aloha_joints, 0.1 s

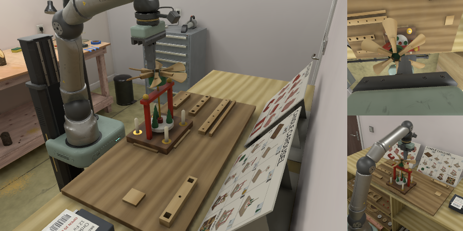R joints 37 12 38 65 -6 105 -1, 479 -54 1140, 0 4 -100, 0 -100 -4, 0. Torso joints 318. Base. Camera 903 -687 1381, -42 77 -48, 88 48 -1
[0.643, 0.212, 0.659, 1.137, -0.097, 1.836, -0.016, 0.00, 0.318, 0.000, 0.000, 0.000]

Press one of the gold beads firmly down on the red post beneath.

[0.688, 0.218, 0.632, 1.148, -0.097, 1.820, -0.086, 0.00, 0.318, 0.000, 0.000, 0.000]
